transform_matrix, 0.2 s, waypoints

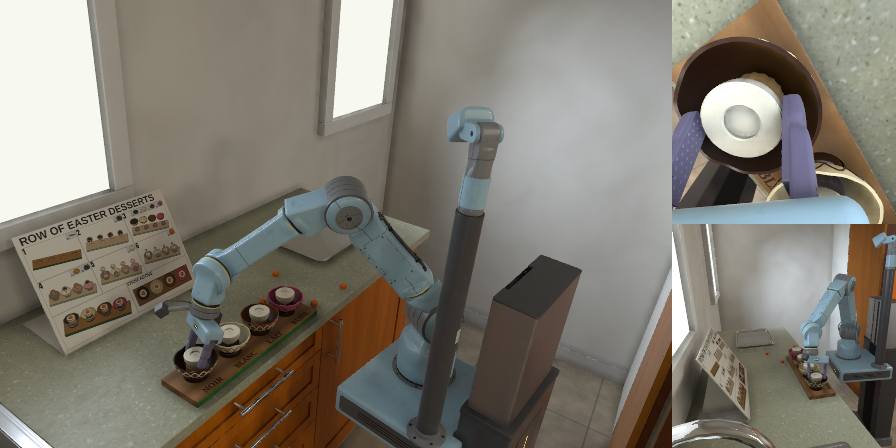R 415 466 78, 7 34 -94, 97 -24 -1, 56. Base. Camera -422 1034 884, 56 -71 -43, -76 -64 7
matrix: 0.225 0.972 0.073 0.415 0.911 -0.237 0.337 0.466 0.345 -0.009 -0.939 0.078; gripper: 0.056
base: 0.000 0.000 0.000

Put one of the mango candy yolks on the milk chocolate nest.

matrix: 0.225 0.972 0.073 0.417 0.911 -0.237 0.337 0.466 0.344 -0.009 -0.939 0.081; gripper: 0.066
